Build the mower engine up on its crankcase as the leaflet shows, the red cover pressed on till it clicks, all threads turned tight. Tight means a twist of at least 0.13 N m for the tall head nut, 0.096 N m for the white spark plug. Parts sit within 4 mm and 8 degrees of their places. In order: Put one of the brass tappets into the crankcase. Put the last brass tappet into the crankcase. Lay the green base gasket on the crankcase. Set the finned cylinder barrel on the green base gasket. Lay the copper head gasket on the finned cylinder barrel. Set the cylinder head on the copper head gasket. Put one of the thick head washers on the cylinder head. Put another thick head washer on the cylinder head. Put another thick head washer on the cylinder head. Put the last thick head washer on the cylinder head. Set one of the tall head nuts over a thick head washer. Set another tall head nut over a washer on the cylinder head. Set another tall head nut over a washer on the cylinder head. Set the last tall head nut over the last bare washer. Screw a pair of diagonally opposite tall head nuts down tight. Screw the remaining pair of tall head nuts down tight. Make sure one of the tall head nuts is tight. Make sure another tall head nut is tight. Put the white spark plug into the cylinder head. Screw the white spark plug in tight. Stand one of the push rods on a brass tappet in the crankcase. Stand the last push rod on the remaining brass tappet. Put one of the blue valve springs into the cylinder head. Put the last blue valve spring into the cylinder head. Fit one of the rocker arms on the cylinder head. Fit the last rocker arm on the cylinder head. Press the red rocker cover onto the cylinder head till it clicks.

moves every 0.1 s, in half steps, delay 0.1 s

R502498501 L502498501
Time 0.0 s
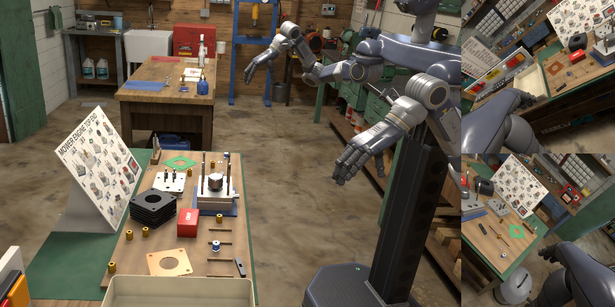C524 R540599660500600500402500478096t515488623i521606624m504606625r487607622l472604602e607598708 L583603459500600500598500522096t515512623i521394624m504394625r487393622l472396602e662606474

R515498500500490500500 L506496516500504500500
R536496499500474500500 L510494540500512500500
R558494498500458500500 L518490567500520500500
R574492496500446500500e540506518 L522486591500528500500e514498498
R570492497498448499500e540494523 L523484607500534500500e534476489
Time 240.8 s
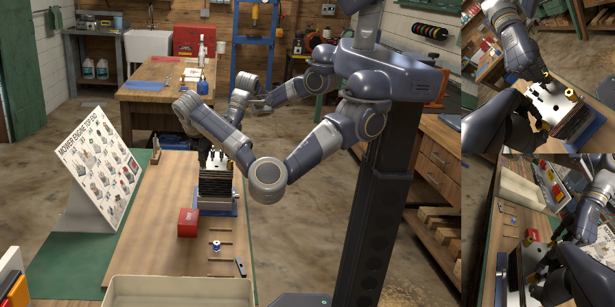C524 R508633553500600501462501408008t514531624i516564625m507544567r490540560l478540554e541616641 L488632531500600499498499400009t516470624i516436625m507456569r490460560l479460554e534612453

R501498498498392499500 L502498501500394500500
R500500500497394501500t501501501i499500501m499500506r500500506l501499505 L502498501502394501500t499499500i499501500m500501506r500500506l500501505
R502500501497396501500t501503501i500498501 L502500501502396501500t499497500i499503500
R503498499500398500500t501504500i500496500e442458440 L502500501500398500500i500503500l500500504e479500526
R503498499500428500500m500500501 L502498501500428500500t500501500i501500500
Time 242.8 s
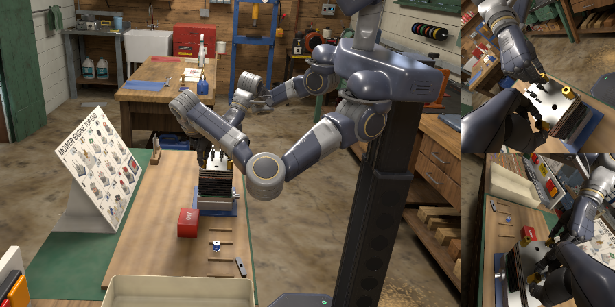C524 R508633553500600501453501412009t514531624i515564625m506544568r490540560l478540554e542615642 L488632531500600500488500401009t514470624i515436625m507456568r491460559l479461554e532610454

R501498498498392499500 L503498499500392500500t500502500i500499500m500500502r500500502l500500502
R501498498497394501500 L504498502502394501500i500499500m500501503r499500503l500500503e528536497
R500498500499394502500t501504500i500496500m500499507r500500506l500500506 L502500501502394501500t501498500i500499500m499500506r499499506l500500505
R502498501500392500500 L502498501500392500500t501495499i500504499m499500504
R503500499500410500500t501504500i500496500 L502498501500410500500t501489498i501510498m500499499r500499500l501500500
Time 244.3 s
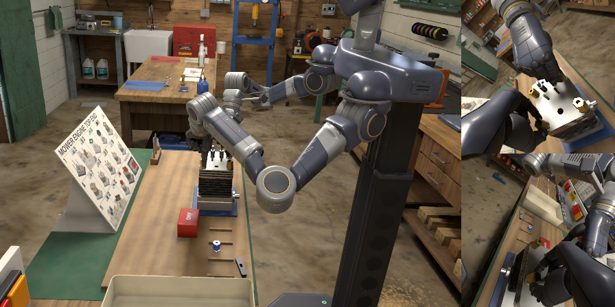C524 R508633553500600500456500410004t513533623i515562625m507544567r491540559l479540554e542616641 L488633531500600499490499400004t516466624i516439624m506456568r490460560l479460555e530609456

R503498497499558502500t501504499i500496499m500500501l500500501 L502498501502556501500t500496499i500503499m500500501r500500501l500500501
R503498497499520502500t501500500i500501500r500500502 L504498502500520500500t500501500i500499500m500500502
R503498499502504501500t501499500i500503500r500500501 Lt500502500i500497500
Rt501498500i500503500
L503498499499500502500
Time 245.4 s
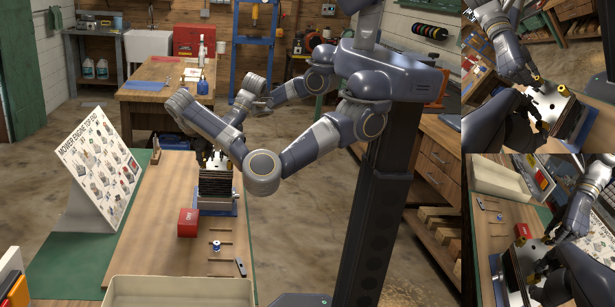C524 R508633552500600500429500429011t513528624i515565625m507544569r491540561l479540556e542618639 L488632531500600500459500409008t516469623i515436624m506456569r490460561l478460555e527607459

R502498501500402500500m499500502r500500503l500500502 L503500499500402500500t500499500e547536451
R503496499498394499500m499500502r500500502l500500502 L503498497500394500500
R503496499498392499500m500500502r500500502 L503498499500394500500
R500498500497394501500m500500502 L502500501502394501500i500501500
R500500500499396502500t501503500i500496500m500500503 L502500501502396501500t500498501i500497501m500501505r500500505l501501504
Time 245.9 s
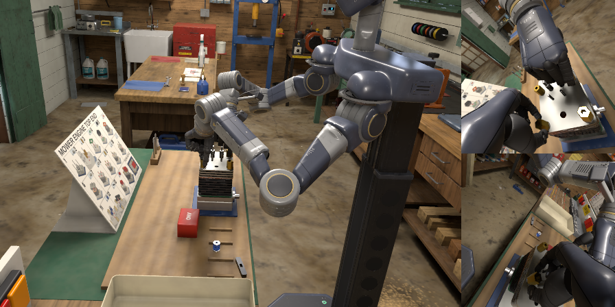C524 R508633553500600500525500403013t515527624i516566625m506543572r490540566l478539560e535612637 L488633531500600500557500418008t515469623i515436625m506456569r490460561l478460555e538616450

R503500499500396500500 L502498501500396500500
R503498499500412500500t500503500i500496500e451462444 L504498502500412500500t500502501i500499501m500500504r500500504e477496531
R502498501500456500500t500503501i500496500 L502498501500454500500t501496498i501507498m500499501r500500501
R502500501500506500500 L502500501498506499500t502488496i502515496m500500497r500500498l500500498
R502500501500558500500t500501500 L504500502498558499500t502481494i503518494r500500497
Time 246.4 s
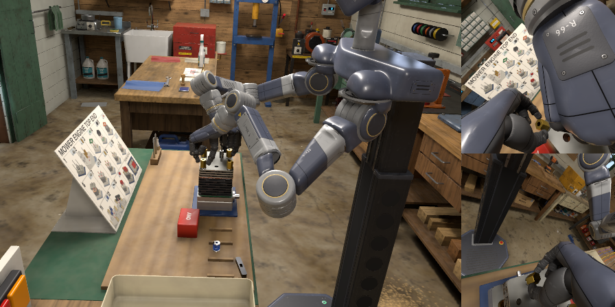C524 R508633552500600500572500430007t515530625i516562626m506543574r490540566l478539560e526606628 L488632531500600500591500460007t515468624i516437625m507456573r490460565l479461559e536616454

R502500501502592501500t501508497i501491497m500500498r500501499l501500498e549532557 L504500500500592500500m500500497r500500497l501500497
R502500501500604500500t502515495i503484494m500500497r500500497 L501500498499602502500i502516494m500500497r500500497
R502500501500604500500t502515495i503484494m500500497l501500497 L500498500500604500500m500500497r500500497l501499498
R502500501499606502500t503517494i503482493m500500497r500500497 L500498500500606500500m500500497r500500497l500500498
R504500502499608502500t503517494m500500497r500500497l501500497 L502500501503608499500m500500497r500500497l500500498
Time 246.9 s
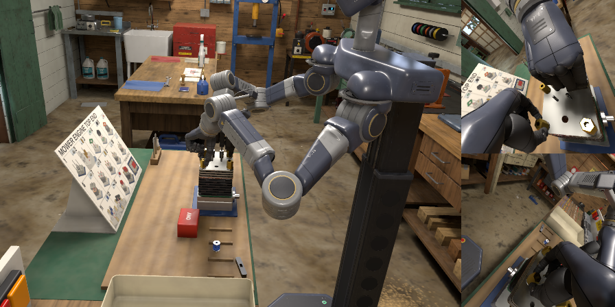C524 R508633552500600500495501400005t514532624i517560625m506543571r490540563l479539557e540615640 L488633531500600499532499405004t517467624i516439624m507456568r490460561l479460555e535612451

R504498502500606500500t503518494i502481493m500500497r500500497e515508507 L502498501503608499500
R503498499500594500500t502513496i501487495l500500499 L502498501500596500500t499488496i502511496l500500499
R503498499499556502500t501504499i501496499m500500501r500500501l500500501 L502498501500558500500t500497499i501503499m500500501r500500501l500500501
R504498500499510502500t500499500i501501500m500500502 L504498502500510500500t500501500i500499500
R504498500502456501500t500498500i501502500 L504498500500456500500t500502500i500498500e522514471
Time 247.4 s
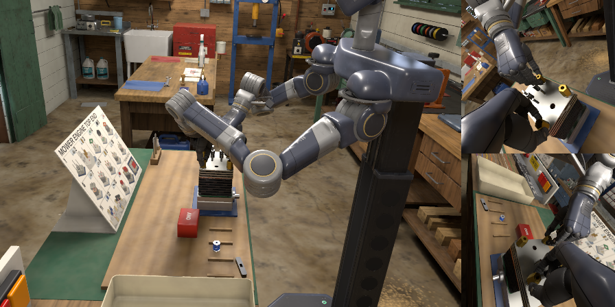C524 R508633552500600499428499430006t515531624i516561625m506544569r490540561l479539555e542617640 L487633531500600500457500409006t518468624i516438624m507456566r491460559l479460554e526606460

R503500499502414501500t500497500i500503500r500500501l500500501 L503500499500414500500
R502498501500398500500 L503500499500398500500
R502498501498396499500t500499500 L503498499502396501500e542526462
R500498500500396500500 L502498501502396501500e531526481
R500498500500396500500t500502501i499498500m500500504r500501504l500500503 L502500501500396500500t497499501i499496501m499500507r499499506l500501505e519540511
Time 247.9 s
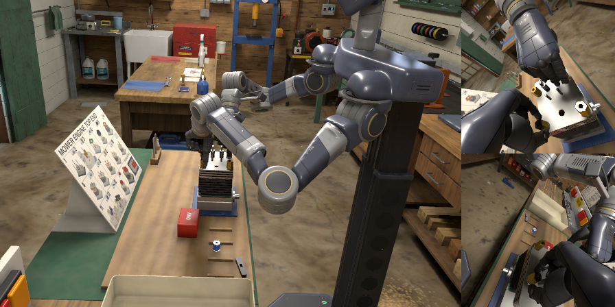C524 R508633553500600501513501401011t515529624i516565625m506544570r490540562l479539557e537611639 L488633531500600500547500412008t518469624i516436624m507456567r491460560l479460554e537614449

R501500498500394500500t500504500i499496500 L503498499500394500500t498498500i500499501
R503500499497396501500t500501500i499499500 L504498502500396500500t499491498i501507499m500500503r500499503l500500502
R502498501498430499500t501507498i501493498m499500500r499500500 L502498501502430501500t501483494i502517495m500500497r500500497l501499498
R502498501500478500500t501514496i502486496m500500497r500500497l500500498 L502498501500476500500t502481493i502518494r500500497
R502500501502534501500t502520494i504480493r500500497l501500497e514506522 L502500501498532499500t502480493m500500497r500500497l501499497
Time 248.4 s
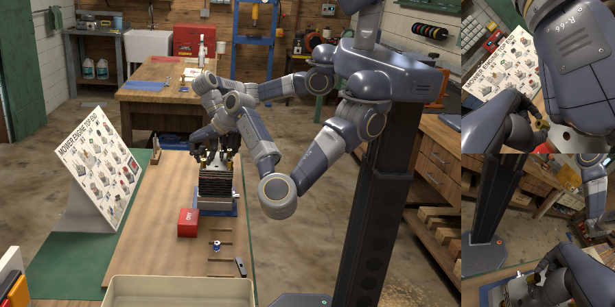C524 R508633552500600499575499433006t515532624i515562625m506544574r490540566l479539559e526605627 L488633531500600501593501464005t515467624i516437625m506457570r490460563l479461557e536619456

R504500502502580501500i503481493m500500497r500500497 L504500502498580499500m500500497r500500497
R504500502500600500500t502519494m500500497r500500497l501501497 L502500501498602499500m500500497l500500498
R502500501499606502500t504519494m500500497r500500497e558528555 L502500501500608500500t503482494m500500497r500499497l500500498
R500500500499608502500m500500497r500500497l500500498 L502498501502606501500
R502500501500606500500t505517494i503483494m500500497r500500497l500500498 L502500501502604501500m500500497r500499497l500499498
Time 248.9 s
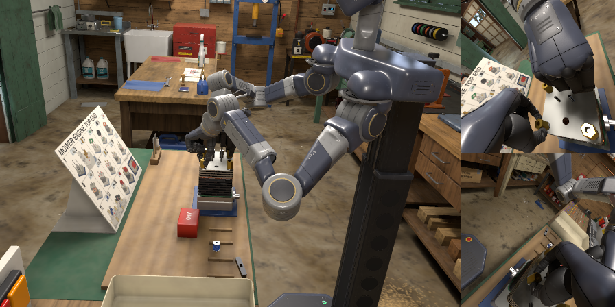C524 R508633552500600501504501400004t513533624i516561625m506544568r490540561l479540555e539612641 L488633531500600499539499408004t514466624i515438625m506457566r490459559l479460554e536614452

R502500501498602499500i503485494m500500497l500500498e524528505 L502500501500604500500
R502500501500602500500t505515495i503486495r500500498e507536479 L502500501500604500500t504483494m500499499
R502498501500578500500t502508498i500493498r500500499 L504498502502578501500t502492498i501507498
R503498499499536502500t500499500i499500500m500500502r500500501l500500501 L504498502502536501500t499500500i500499500m500500501r500500501l500501501
R503500499500482500500t500499500i499502500m500500502 L504498502500482500500t499501500i500498500
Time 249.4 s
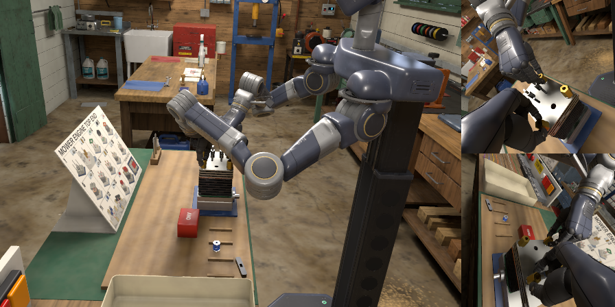C524 R508633552500600499428500430005t514532624i516561625m506544565r490540558l479540553e542618639 L487633531500600501458500409006t515468624i515438625m506456564r490458557l478459552e526606461

R503500499503430499500t500498500i500503500 L504500500498430499500t499502500i500497500l500500501e534526460
R502500501502402501500t500497500i500503500 L503500499498402499500i500498500
R502498501498394499500i500502500 L503500499499394502500i500501500
R503498499498392499500i500502500 L503500499501392503500t501502500i500501500m500500502r500500502l500500502
R501498498497394501500t500498500i499501500m500500501r500500501l500500501 L502498501502394501500m500500504r500501502
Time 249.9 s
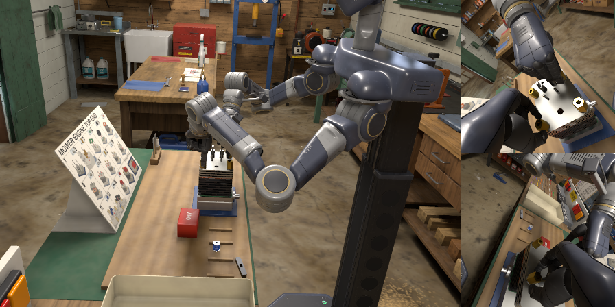C524 R508633553500600500505500400011t513528624i516566625m506544567r490540559l479540554e538613639 L488633531500600499540499408009t514470624i515435625m506456565r490459558l478460554e537615451

R500498500499396502500t502505500i500496500m500500507r500500507l500499506 L502498501500396500500t502497499m500500509r500501508l501501506e504508502
R502500501500396500500 L502498501500396500500t502489497i501507498m500500506r500501505l501501504
R503498499500414500500t501505500i500495500 L502498501502412501500t502482495i502514496m500499500r500499500l501500500
R503498499500456500500t500503499i500496499 L502498501502454501500t500503501i499497501m500500502r500500502l500500501
R502500501500506500500t500511496i501489496m500500498r500500498l501501498e500496504 L502498501497506501500t501496499i500502499m500500502r500500501l500500501
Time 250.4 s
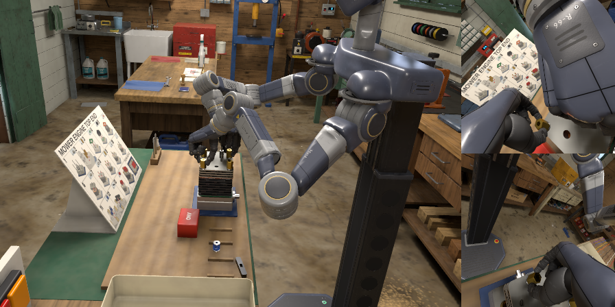C524 R508633552500600500574500433008t515531625i515563626m507544574r490540566l478539559e526607627 L488633531500600501593501463005t515467623i516438624m507456571r490459563l479460557e536617455

R504500502502558501500t501517494i503484494m500500497r500500497e528514539 L502500501496558500500t502488496i501510497m500500499r500500499l500500499
R504500502502592501500t501511497i502490497m500500497l501500497 L503500499498592499500t502483494i502516495m500500497
R502498501500602500500t502511497i502490497m500500497r500500497l500500498 L503498499501602498500m500500497r500500497l501499497
R502498501497604501500t503514496i502487496m500500497l500500498e556528550 L502500501503604499500t501484495i503516495m500500497r500500497
R504500502499608502500t504516495i502485495m500500497r499500497l500500498 L502500501502608501500m500500497l501499498
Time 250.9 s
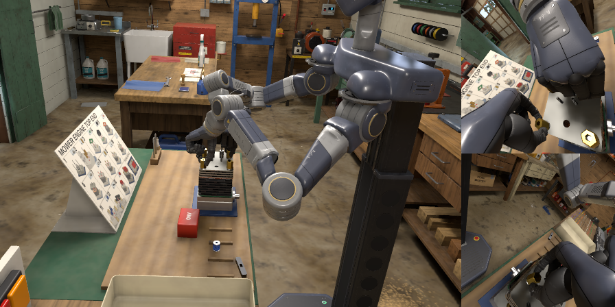C524 R508633552500600501516501401006t513532624i516562625m507544570r491540562l479540556e538613639 L488633531500600499550499413003t516466623i515438624m507457570r491459562l479460556e537614450

R504500502500608500500t504518494i502483494m500500497r499500497l500501498 L502498501500608500500m500500497r499500497l500500498
R504500500498606499500m500500497l500501498 L502500501500606500500m500500497l500500498
R503498497499596502500t503512496i502488496 L504500502502594501500t500489496i501511496r500500499e452460548
R503498497499558502500t501503499i501497499m500500501r500500501l500499501 L504498500502556501500t500496499i500503499m500500501r501500501l500500501
R503498497499522502500t500499500i500501500m500500502 L503498499500522500500t500500499i500498500m500500502
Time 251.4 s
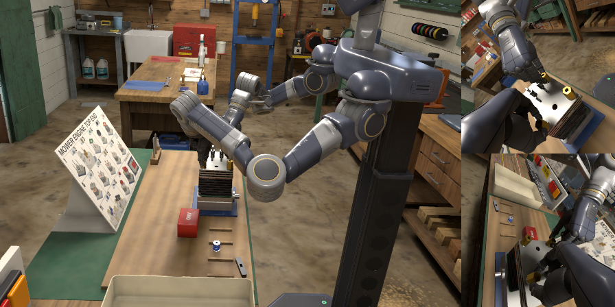C524 R508633553500600500431500428006t513532624i516561625m507544566r490540559l478541553e541616640 L487633531500600500460500408004t516467624i516439624m507456565r490460559l479459553e526605459

Rt501498500i500503500 Lt500501500i501497501r500500501
Rt501498500i500503500 Li500498500
hold
L502500501i500501500
Rt501499500m500500502r500500502l501500502
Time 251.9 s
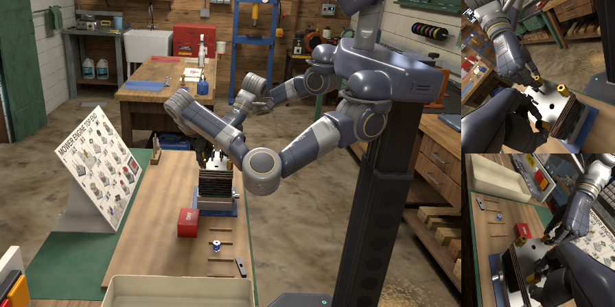C524 R508633552500600500427500432010t513529624i516565625m507544568r490540560l478540555e541616640 L487633531500600500456500410008t516469624i516436625m507456567r491460560l479459554e526605460

Rt501498500i499501500m500499504
R503498499500472500500t501498501r500500502 L503500499500472500500
R503500499500430500500m499499503r500500502l500500502 L503500499500428500500t499500499
R502498501500404500500i500501500m499500502r500500502 L503498499500404500500t499499499
R502498501500396500500t501500500m500500502r500500502l500500502 L504498500500398500500e545528455
R502498501498396499500m500501502r500500502 L503498499500396500500
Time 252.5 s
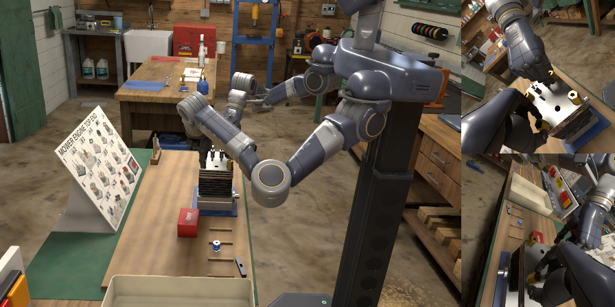C524 R508633553500600501483501401013t514527625i515567625m506543573r490540564l478539558e540613642 L488633531500600499519499402008t515470623i516436625m507456567r491460560l478459554e535612451

R503498499498396499500 L503500499500396500500t501499500e528536497
R501498498497396501500t500505500i500497500l501500501 L502500501502396501500t500498501i499499500m499500507r499500506l500502505
R501500498499394502500 L502498501500392500500t500499501i499498500
R503498499500410500500t500505500i500496500 L503498499500408500500t500501501
R502498501500452500500t500500499i500496500 L502498501499452502500t501496499i501506499m500500501r500500501
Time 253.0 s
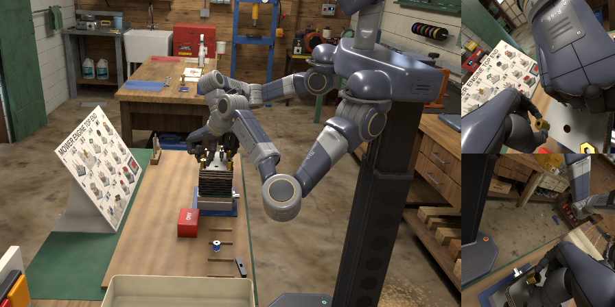C524 R508633552500600500566500425009t515531625i515565625m506544574r490540566l479539559e526606628 L488633531500600500588500453008t515469624i515434625m506457573r490460565l478461559e536618455

R502500501500504500500t500499500e500496504 L504500502498504499500t502488496i502514496m500500497r500500497l501499498
R504500502502558501500t500504499i500498499e529514542 L504502502498558499500t502484495i502517495
R504500502502594501500t501512497i501491497m500500498r500501498l500500498 L504500502498594499500i502515495m500500497r500500497l501499497
R502500501500606500500t502518495i502485495m500500497r500500497 L503500499500606500500t501484495i502515495m500500497r500500497
R502500501497606501500t503520494i503483494m500500497r500500497l500500497e556524552 L501500498500608500500i502516494m500500497l501500498
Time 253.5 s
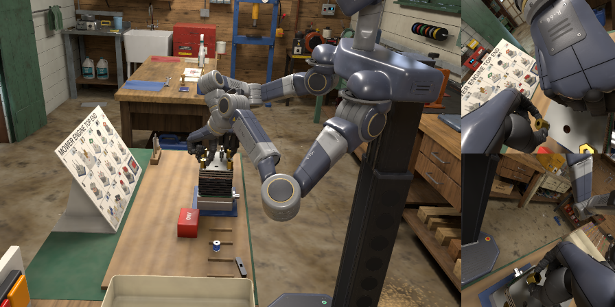C524 R508633553500600501524501403005t514533624i515562625m506544572r490540564l479540558e535611637 L488633531500600499557499418004t517466623i516438625m506457570r490460562l479460556e538616450

R502498501499606502500i503483494m500500497r500500497 L500498500500606500500t500484494i503517494m500500497r500500497l500500498
R503500499500604500500m500500497r500500497l501501498 L502498501501604498500t498484494m500500497l500500498
R503500499498602499500m500500497r500500497l501501498e518538484 L502500501503604499500m500500497r500499497l500500498
R503498499498594499500t502513496i502488496l500500499 L502498501502594501500t497489496i502513496r500500498
R501498498500558500500t500504499i500497499m500500501r500500501l500499501 L504498500502558501500t498497499i501504499m500500501r500500501l500500501
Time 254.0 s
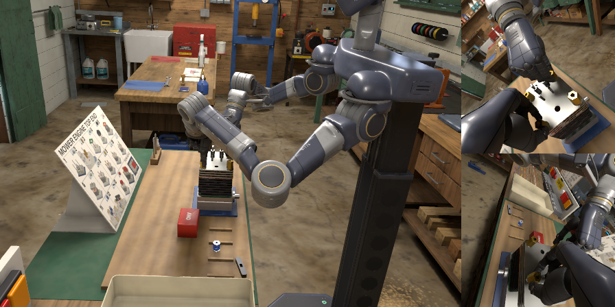C524 R508633553500600500440500420004t515533624i516562625m506544568r490540560l479540555e542617640 L488633531500600500472500404003t521465623i516438625m506456565r490459558l478460553e527607459

R501500498500520500500t500499500i500501500m500500502 L500498500500520500500t499501500i500498500m500500502
R503500499500504500500t500499500i500503500l500500501 L498498499499504502500t498503500i499496500
Rt501498499i500504500 L499500502499500502500t498502500i499497500
Lt499501500
Ri499500500
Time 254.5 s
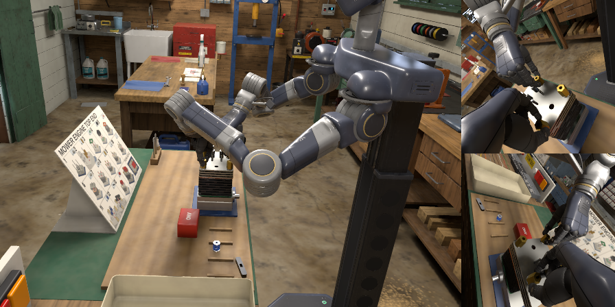C524 R508633552500600499427499432009t515530624i516565625m506544570r490540561l478540556e542618639 L488633531500600500456500410007t520469624i515436624m506456567r490460560l478460554e526606461

Ri500498500 L503498499500492500500t499500500
Rt500499500 L503500499500460500500
R503498499502492501500t500497500i500501500m500500502r500500502l500500502 L503500499500428500500e536528459
R503498499502458501500t500497501r500500503l501499502 L503498499500416500500
R503500499500424500500i499502501m500500503r500500503l501499502 L503498499499416502500
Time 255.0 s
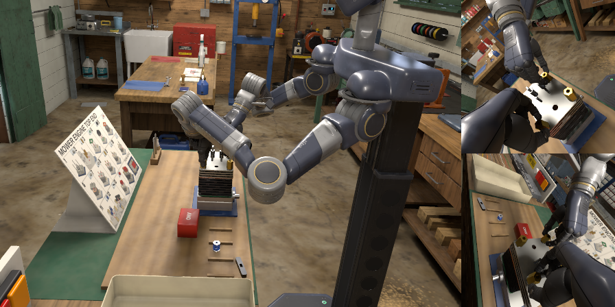C524 R508633552500600500438500422012t515527624i516566625m506544571r490540563l479539557e542617640 L488633531500600500500500400008t519469624i515436624m506456567r490460560l478460554e533611454

R502500501498410499500l500500502 L502500501500416500500t499502500i500499500m500500502r500500502l500500502
R499498502498410499500m500500502r500500502 L502500501502416501500t498503501i500498501m500500504e524516480
R500498500500410500500l500500501 L502498501502414501500m500500504r500500502
R500498500499408502500 L503498499500414500500t498502500r500500502l501500502
R503498499499408502500 L503498499500416500500m500500502r500500502
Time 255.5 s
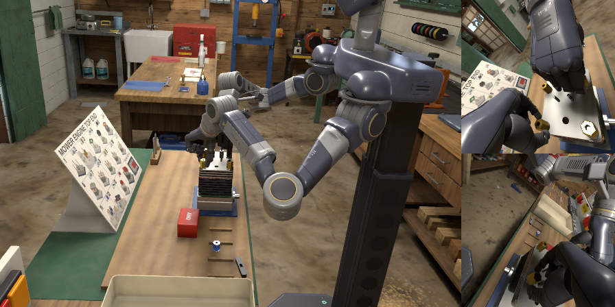C524 R508633553500600500510500401014t515526625i515567626m507544574r490540566l479539559e536612638 L487633531500600500567500426012t517472624i515433625m506457571r490460562l478460556e538616450

R503498499500418500500t500506500i500493500 L502498501500424500500t498495500i500505500m500500503r500500504l501501503
R502500501500456500500 L502500501500458500500t499496500r500500503
R502500501500492500500t500506500i501492500 Lt499496500i500505500
R504500502500502500500t500505500i500497499 Li501506500
R504500502500498500500t501508498i502489497 Lt500494499i501508498
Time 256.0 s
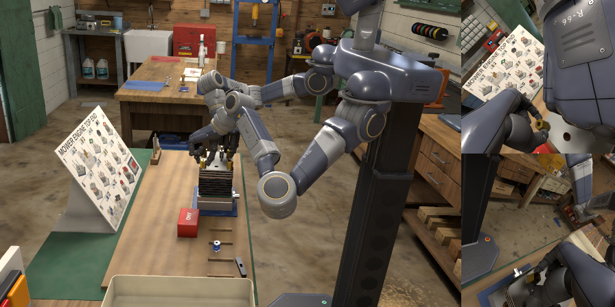C524 R508633552500600500553500415006t515531625i515562627m507544574r490540566l479539560e530610632 L487633531500600501592501460007t515469624i515438626m506457574r490460566l479461560e536617454

R502500501500500500500t502521492i504477491m500500497r500500498l500500498e497492501 Lt502481493i503521491m500500498r500500497l500500498
R502500501500504500500t504532484i507465482r500500497l501500497 L504500500500504500500t504469486i506531484m500500497
Rt505535483i508464480m500500497r500500497 L504498500t504467484i507533482m500500497r500500497l501500497
R504498502500512500500i508463480m500500497r500500497l501501497 L504498500500512500500m500500497r500500497l501499497
R504498502502542501500m500500497r500500497 L504498502498542499500m500500497r500500497
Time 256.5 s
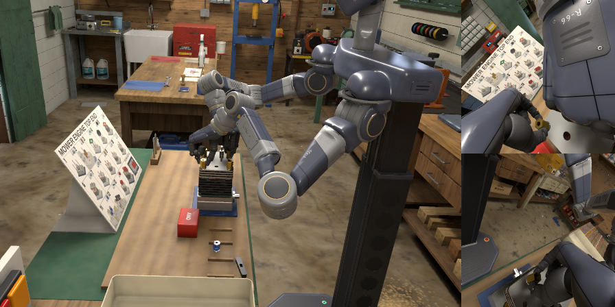C524 R508633552500600499549499413003t515534624i516560626m507544570r490540562l479539556e531609633 L487633531500600500590500455003t516466624i516440625m507456571r490460562l479461556e536617453

R504498502502572501500m500500497r500500497l500500498 L504498502498572499500m500500497r500500497l500500498e512488475
R504498502500584500500t505535483m500500497r500500497l500500498 L504498502500584500500m500500497r500500497l500500498
R504500502499584502500 L505498502503584499500t499469485m500500497l500500498
R504498500499584502500m500500497r500501498l500501498 L507498503503586499500t496470485m500500497r500499498l500499498
R504498500500584500500e518508515 L507498503500586500500
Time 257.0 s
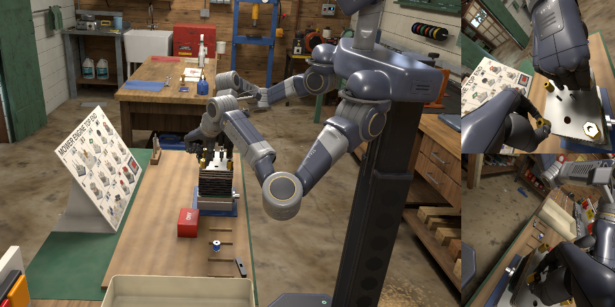C524 R508633552500600500484500401003t514533624i516559626m507544566r491540559l479540553e542615641 L487633531500600500544500410002t524465623i515439625m507456566r490460558l479460553e537613450

R504498500500584500500t507535483m500500497r499501498l500501498 L509498504500586500500t492471486m500499497r500499498l500499498
R503498499500578500500 L510498502501580498500
R503498499500548500500 L512496503501552498500t487472487i507534482r499499499l500499499
R504498502500518500500t510535483i507465481m500501499r500502499l500501500 L513496501499522497500
Lt486472487i507534481r499498499
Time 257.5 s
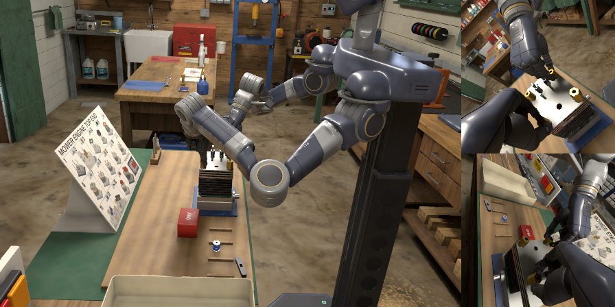C524 R508633552500600499430500428003t510534624i516559626m507544563r490541556l478541551e541616640 L488633532500600501483501401000t524464623i516442625m507455563r490458556l478459551e530610456

Rt513535483 L496498498
hold
R502498501 L494498499499500502500
hold
Rt514535483 L502500501500500500500
Lt490473486
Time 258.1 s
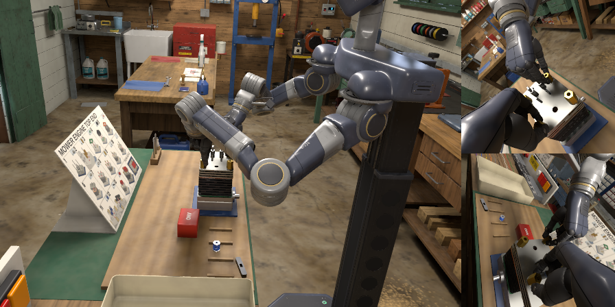C524 R508633552500600499430500429003t510534624i516559626m507545562r490543556l478542551e541616640 L489633532500600501482501402000t521463623i516443624m507455563r490457556l478458551e530610456

hold
R502498501500500500500t514536482 Lt502473486i504519489
hold
Rt514532485i506468484 Lt503472486
Rt506516495i502485494 L484496501499496502500t501478490i502512494m500500501r500500501l500500501
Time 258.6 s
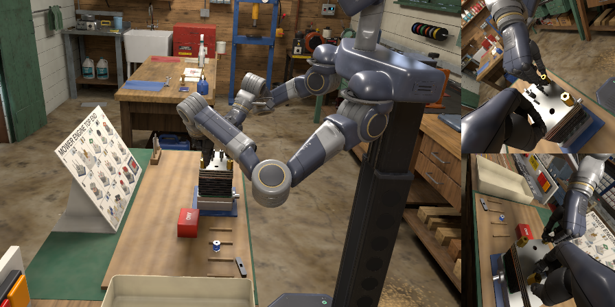C524 R508633552500600500430499429004t511534624i516559626m507545562r490543556l478542551e542616640 L490633531501600500481501402000t517462623i518455620m507455563r490457556l478458551e531610456

R502498501500496500500t499500500i500501500 L480496500498494504500t500494497i500495501m500501505r500501503l501502503
R502500501500494500500t500498500i500501500 L479496502500492504500t499510501i497479505m499501510r500501506l501503505
Rt501497500i500502500 Lt499513501i497475506m499499508r500502508l500501504
R499500502501496498500t501496500i500502500 L480496504501494503500i495473506m500500506l500500503
R497500503500494500500t502493500i499506499m500500502r500498502l500499501 L488500503500494500500i496482503m500500502r500501503
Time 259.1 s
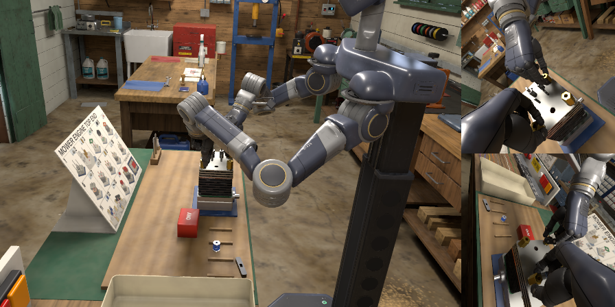C524 R508633552500600500432500426009t510530624i516563626m507545562r490543556l478542551e542616640 L487633531500600500485500401016t515474624i516431626m506456573r490459564l478460556e530609456

R501500503500470500500t503496500m500498507r500498506l501498505 L501500503500496500500t500501500i499497500m500501501r500500502l501500502
R509498500500436500500t503498500m500499505l500499503 Li500504499
R507496499500418500500t503500500i500501500m499499507l501499505 Ll500500502
R502498501500414500500m499500505r500500502l500499504 L505498498500498500500l500500501
R498498499500412500500i500499500m500500505r500500502 L501500498500476500500i500501500
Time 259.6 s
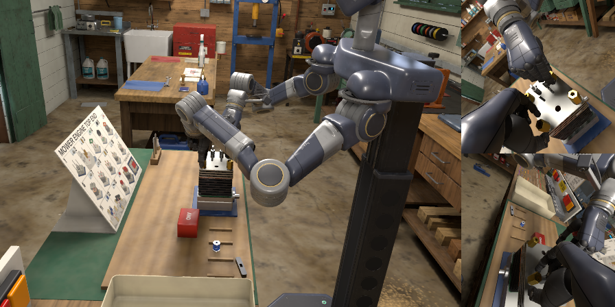C524 R508633553500600501483501401015t514526624i515568625m506543571r490540562l479540557e540614641 L488633531500600500487500401017t515475624i515429625m506457574r490459566l478461559e531610455

R499500497498412499500r500500502 L498500499500444500500l501500501
R501500498497414501500t500501500r500500502l501500501e457476465 L502500496500424500500t500499500e531518470
R504498500499416502500r500500502 L505498498500420500500
R504496500500442500500t500504500i500496500r500500502 L504498500500422500500
R502498501500480500500 L503498499500422500500t500501500
